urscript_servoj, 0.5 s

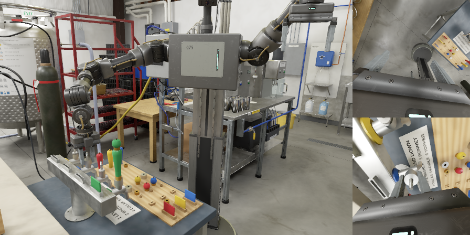R joints 68 44 -87 74 -74 -11 60, 541 -400 191, 0 0 -100, -84 54 0, 33. L joints -29 147 38 90 -83 47 126, 493 397 671, 0 0 -100, 0 -100 0, 110. Torso joints 919. Base. Camera 1350 267 655, -92 -30 -26, -31 95 1
servoj([1.1859, 0.7718, -1.5121, 1.2867, -1.2842, -0.1979, 1.0427]) # right
rq_move(178) # right
servoj([-0.5035, 2.5576, 0.6645, 1.5672, -1.4531, 0.8201, 2.1971]) # left
rq_move(0) # left
set_torso([0.919])
set_base([0.000, 0.000, 0.0000])

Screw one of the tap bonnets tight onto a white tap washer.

servoj([1.1784, 0.7713, -1.5018, 1.2854, -1.2852, -0.2072, 1.9376]) # right
rq_move(255) # right
servoj([-0.5043, 2.5568, 0.6654, 1.5688, -1.4520, 0.8185, 2.1994]) # left
